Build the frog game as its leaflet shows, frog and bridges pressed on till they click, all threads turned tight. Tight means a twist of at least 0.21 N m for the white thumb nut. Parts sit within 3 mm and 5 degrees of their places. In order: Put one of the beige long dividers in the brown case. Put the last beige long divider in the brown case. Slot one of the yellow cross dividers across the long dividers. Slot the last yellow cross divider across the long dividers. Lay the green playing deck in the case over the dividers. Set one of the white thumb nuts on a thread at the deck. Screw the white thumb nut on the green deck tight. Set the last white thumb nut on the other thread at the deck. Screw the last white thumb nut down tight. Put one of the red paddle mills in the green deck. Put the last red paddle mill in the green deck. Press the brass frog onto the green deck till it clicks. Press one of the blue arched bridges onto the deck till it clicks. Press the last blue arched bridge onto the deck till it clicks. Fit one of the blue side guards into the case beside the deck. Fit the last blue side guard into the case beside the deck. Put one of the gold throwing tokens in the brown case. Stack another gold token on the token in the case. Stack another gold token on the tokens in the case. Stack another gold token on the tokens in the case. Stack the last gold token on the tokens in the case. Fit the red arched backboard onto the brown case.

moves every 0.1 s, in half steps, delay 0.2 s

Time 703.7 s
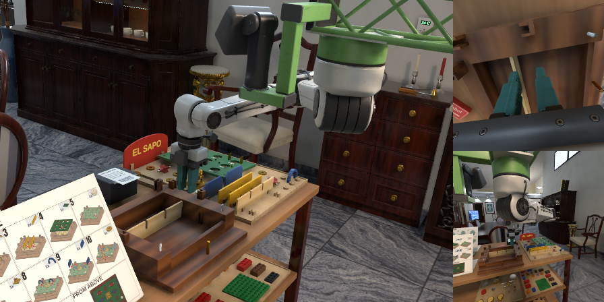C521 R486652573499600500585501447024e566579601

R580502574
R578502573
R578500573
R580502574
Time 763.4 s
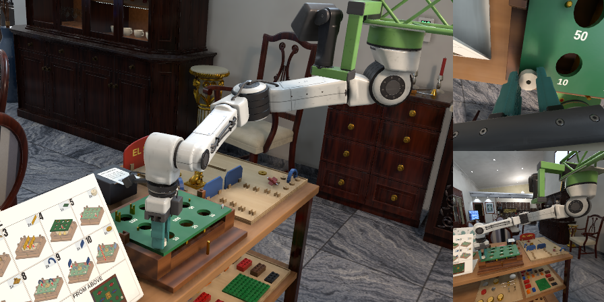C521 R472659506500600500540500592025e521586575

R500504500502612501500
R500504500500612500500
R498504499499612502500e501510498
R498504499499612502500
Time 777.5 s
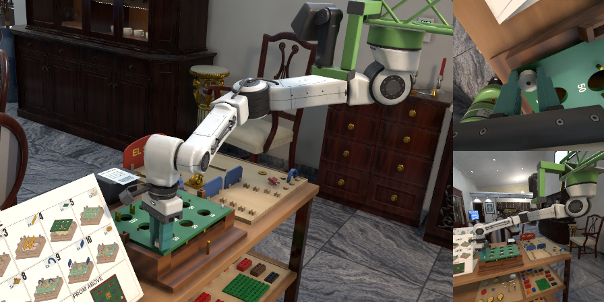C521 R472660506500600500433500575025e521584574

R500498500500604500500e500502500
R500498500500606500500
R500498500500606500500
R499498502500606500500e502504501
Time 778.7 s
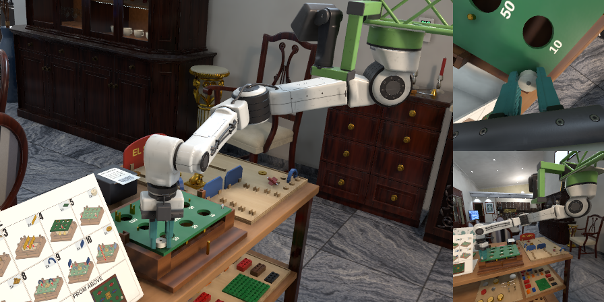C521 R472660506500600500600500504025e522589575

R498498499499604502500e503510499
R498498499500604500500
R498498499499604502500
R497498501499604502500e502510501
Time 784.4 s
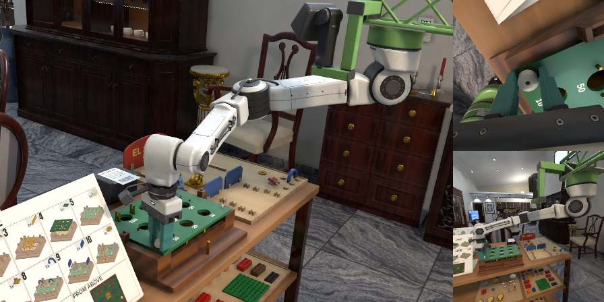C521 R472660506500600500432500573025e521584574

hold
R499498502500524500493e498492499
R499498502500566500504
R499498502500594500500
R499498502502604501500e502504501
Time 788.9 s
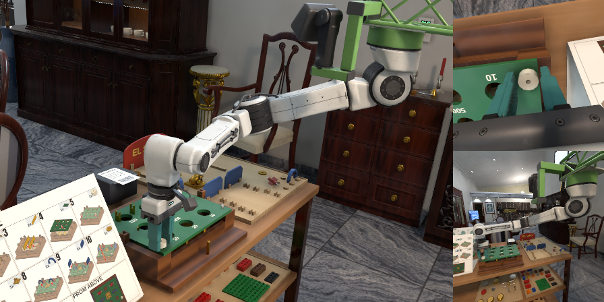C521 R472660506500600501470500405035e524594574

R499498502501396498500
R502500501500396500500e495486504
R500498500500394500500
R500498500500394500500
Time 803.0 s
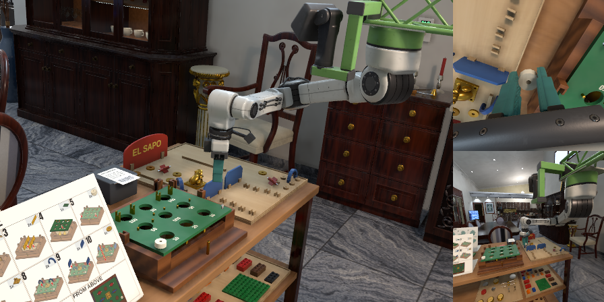C521 R504652589500600500509500400026e560597653

R517494418500464500500e453492461
R516494419498464499500e454490460
R515496426498466499500
R510510446500476500500
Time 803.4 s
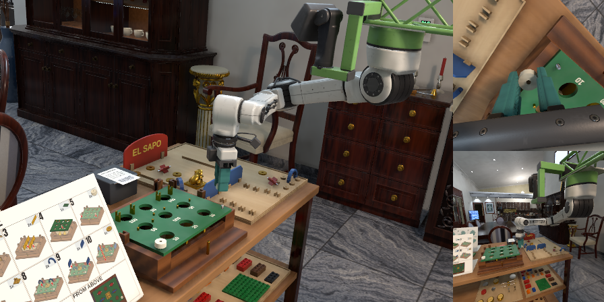C521 R507651571500600500536500407026e550596645

R506522469500488500500
R503518488
R502506497499498502500
hold
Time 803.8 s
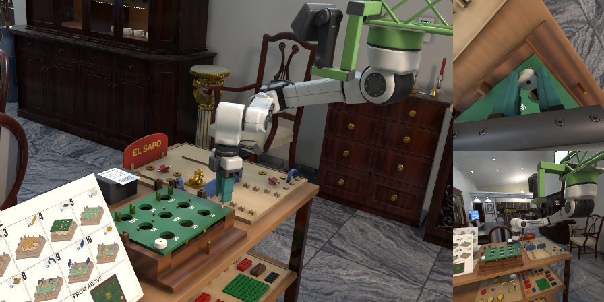C521 R508654563500600500546500411026e546598640

hold
hold
R500504500
R500508500
R498510499
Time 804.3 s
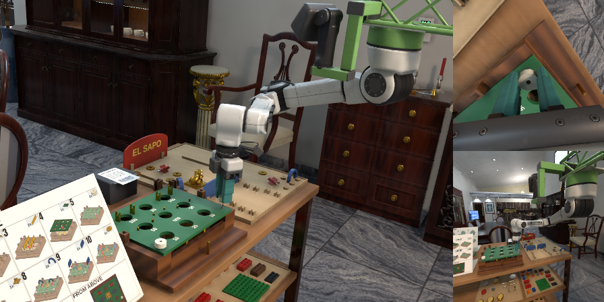C521 R508654563500600500547500412026e546598640

R497510501
R500510500
R502510501
R500510500
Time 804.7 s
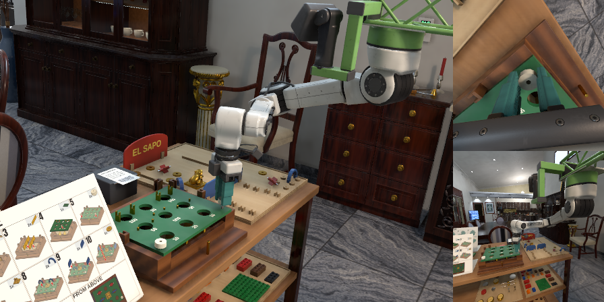C521 R508657563500600500547500412026e547599640

R500508500
hold
R500502500
hold
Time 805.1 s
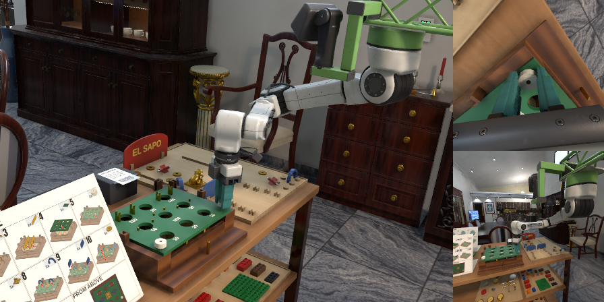C521 R508658563500600500547500412026e547600640

hold
R500500500
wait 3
R500500500500538500500
R501502498500576500500
R501502498500590500500e512536491
R500502500500592500500
R500502500500592500500e505512499
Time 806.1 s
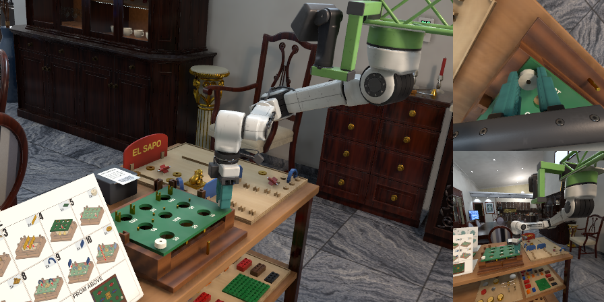C521 R508658563500600500513500401026e549606638

R500502500500592500500e502502501
R500502500500590500500e503504499
R500502500500590500500e500500500
R500502500500592500500e504510498
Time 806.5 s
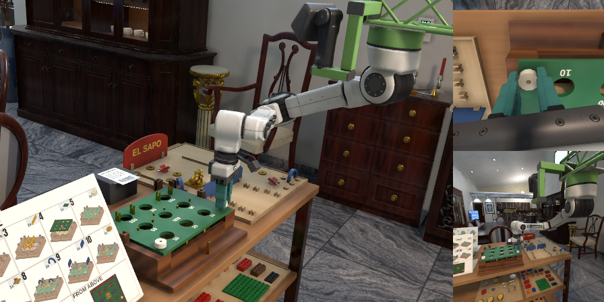C521 R508659563500600500448500415026e549608638

R500502500500586500510
R500502500500554500508
hold
hold
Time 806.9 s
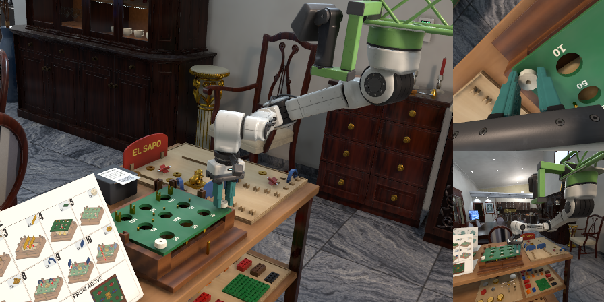C521 R508659563500600500408500462026e551611636

hold
hold
hold
R500502500
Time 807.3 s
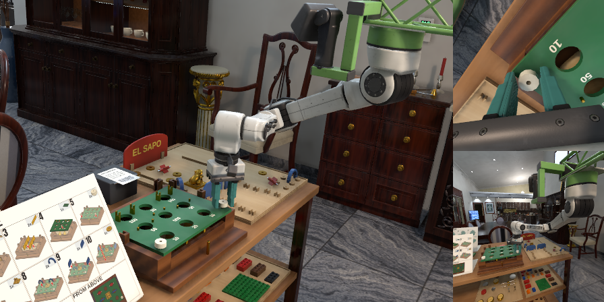C521 R508659563500600500406500465034e551612636

R500502500500494500500
R500502500500458500500e492478509
R500500500500418500500
R500500500500398500500e483456513
R501500498498394499500
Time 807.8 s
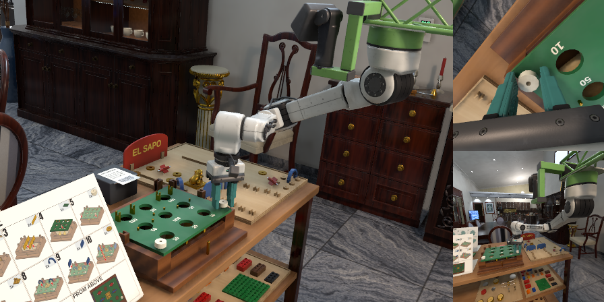C521 R508659563500600500416500446034e549608638

R500498500500396500500e485456510
R500498500500396500500
R500498500500396500500
R500500500500396500500e488462505
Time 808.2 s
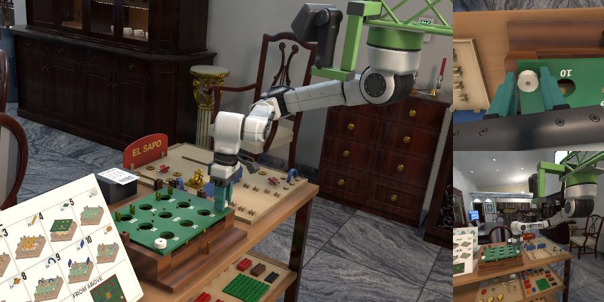C521 R508659563500600500479500402034e546599640

R502500501500394500500
R500498500500394500500e487460502
R500498500500396500500
R500498500500396500500e488462497
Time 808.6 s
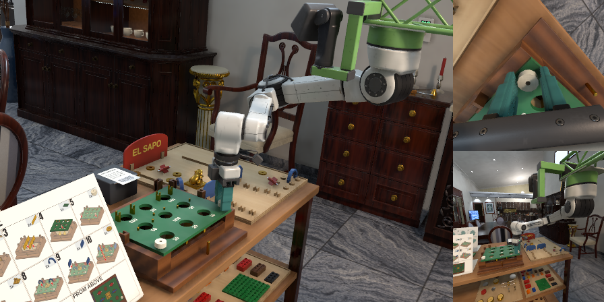C521 R508660563500600500554500416034e543590640

R502500501500396500500
R500500500500396500500
R501500498501394498500e489464496
R500498500500394500500
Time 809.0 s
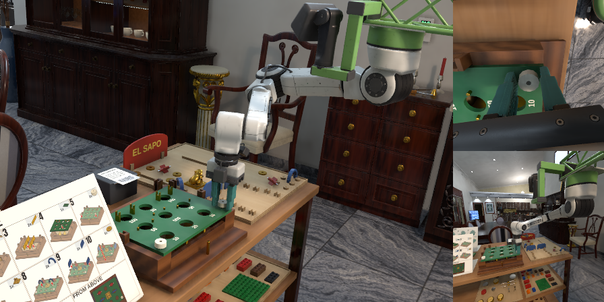C521 R508659563499600500598501479034e541583640

R500498500500396500500
R502500501500396500500e491468492
R500500500500396500500
R500498500500396500500
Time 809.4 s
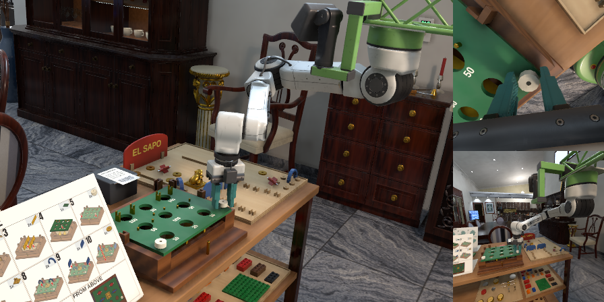C521 R508659563500600500584500554034e539576639

R500498500500396500500e492470491
R500498500500394500500
R500500500500394500500
R500500500500396500500e493472492
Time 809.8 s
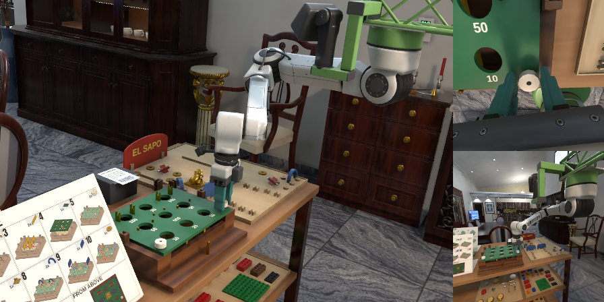C521 R508659563500600500521500598034e537569637

R502500501500396500500
R500498500500396500500
R500500500501396498500
R500498500500402500500e496476491
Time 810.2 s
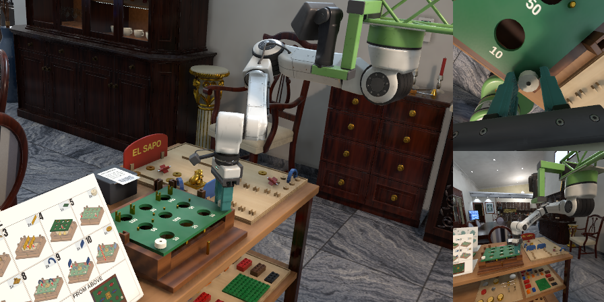C521 R508660563499600500446500584034e536564635

R500498500498438499500
hold
R500498500500496500500
hold
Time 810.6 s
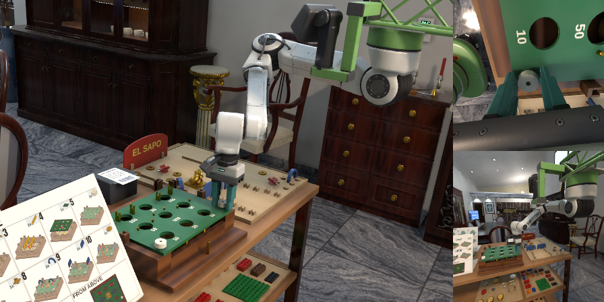C521 R508659563500600500409500542034e535561634

R500500500500500500485
R500500500500502500500
hold
hold
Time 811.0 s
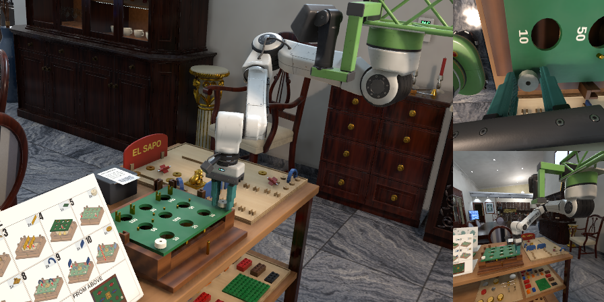C521 R508659563500600500409500541034e535561634

hold
hold
R500500500500506500492
R500500500500544500500
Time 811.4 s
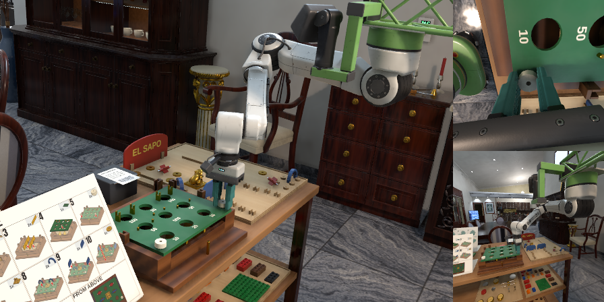C521 R508659563500600500409500542026e535561634

R500500500500584500500e504516509
R500500500500600500500
R500500500500604500500
R500500500500606500500e506524510
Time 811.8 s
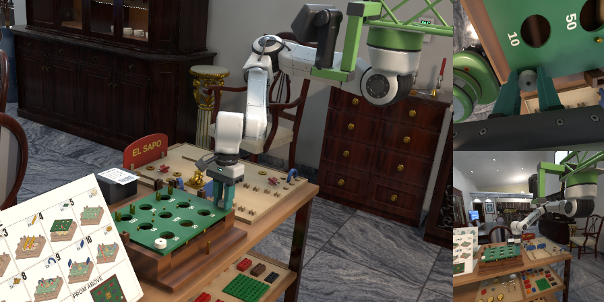C521 R508659563500600500434500575026e536564636

R500500500500604500500
R500500500500604500500
R500500500500604500500e507526508
R500500500500606500500
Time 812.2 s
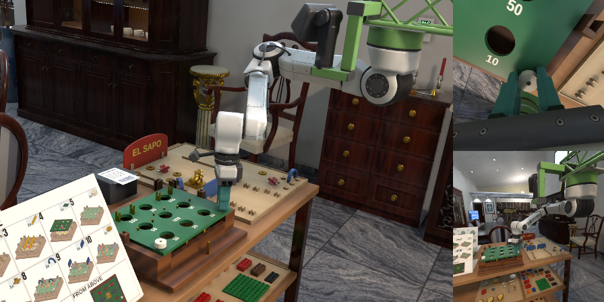C521 R508659563500600500505500600026e538570638

R500500500500606500500
R500498500501604498500e505526503
R501498498501604498500
R501498498500606500500
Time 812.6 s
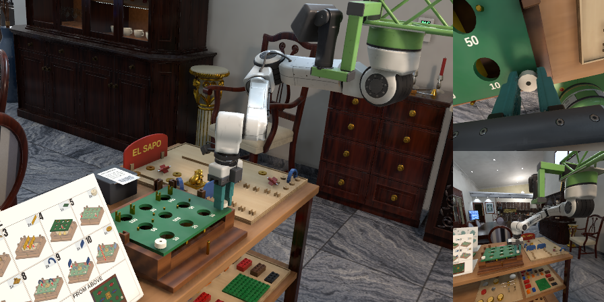C521 R508659563500600500575500566026e539576639

R500498500500606500500e509530505
R500498500500604500500
R500498500500604500500
R501498498500604500500e509532501
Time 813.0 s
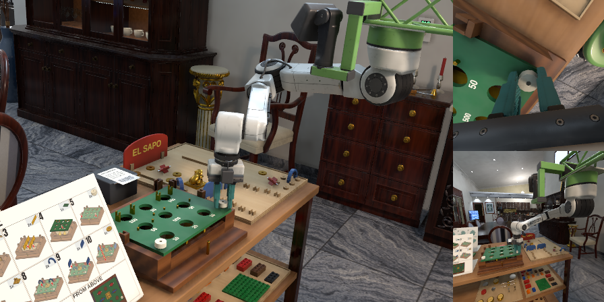C521 R508660563500600500600500494026e541583640

R501498498500604500500
R501498498500606500500e508532498
R500498500500606500500
R500498500500604500500
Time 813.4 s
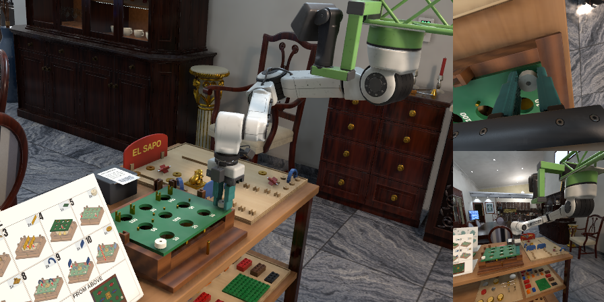C521 R508660563500600500567500425026e543590640

R500498500500604500500e513536498
R500498500500606500500
R500498500500606500500
R500498500500604500500e513538494
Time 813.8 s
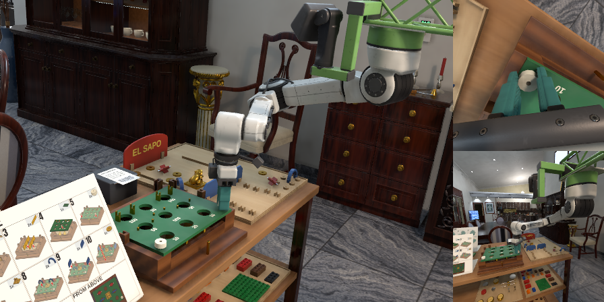C521 R508660563500600500494500400026e546599640

R500498500500604500500
R500498500500604500500
R500498500499598502510e516536488
R500498500500562500508
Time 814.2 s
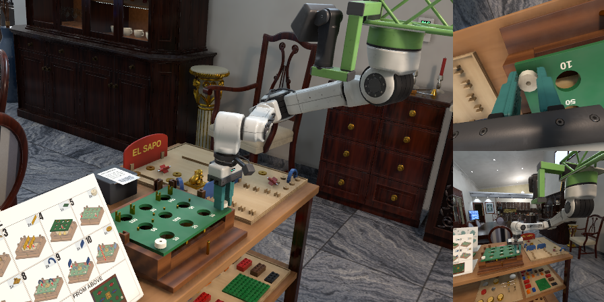C521 R508660563501600500425500433026e550608638

R500498500500522500500
hold
hold
hold
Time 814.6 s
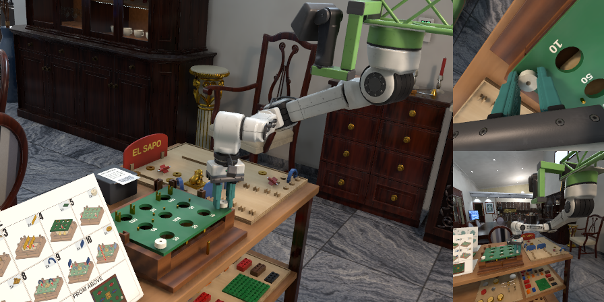C521 R508659563500600500406500465034e551611637

R501500498500492500500
R501500498500456500500
R500500500500418500500e485466510
R500498500500400500500
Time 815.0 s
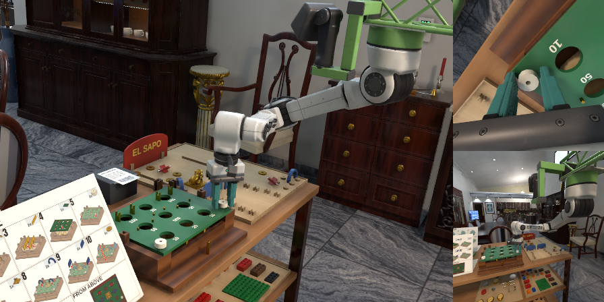C521 R508659563500600500409500459034e550610637

R500498500500396500500e484456512
R503500499500394500500
R502500501500394500500e486456508
R500498500500396500500
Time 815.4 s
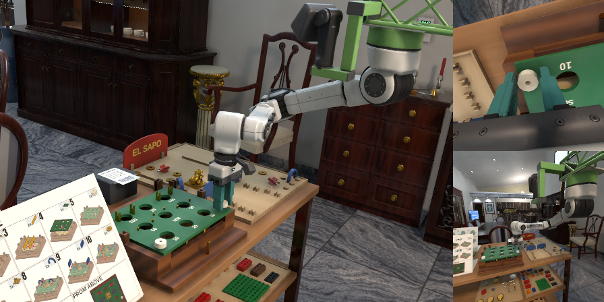C521 R508659563500600500460500408034e547600639

R500498500500396500500
R501500498500396500500e487462502
R500498500500396500500
R500498500500396500500
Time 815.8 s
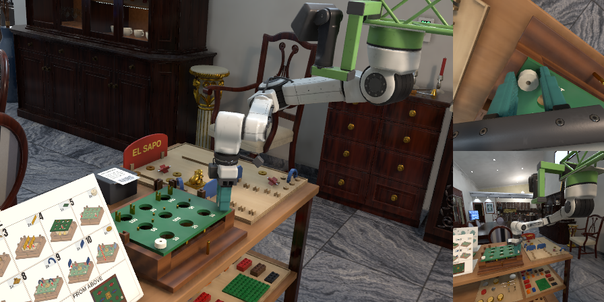C521 R508660563500600500537500407034e544592640

R500500500500396500500e488462497
R500500500500394500500
R500498500500394500500
R502498501501396498500
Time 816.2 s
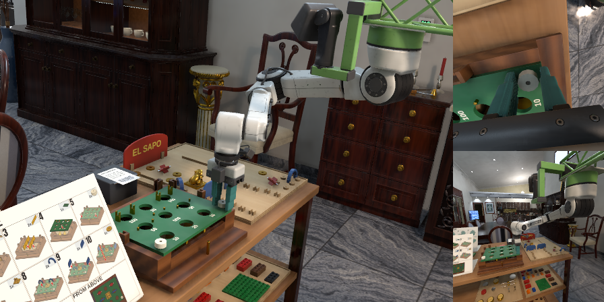C521 R508660563500600500592501460034e541584640

R500498500500396500500e490466494
R500500500500396500500
R500500500500396500500
R500498500500394500500e493466496
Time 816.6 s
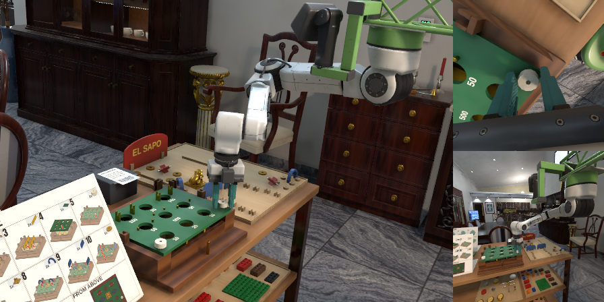C521 R508660563500600500593500537034e539577639

R502498501500394500500
R500498500500396500500
R500500500500396500500e493472492
R500500500500396500500
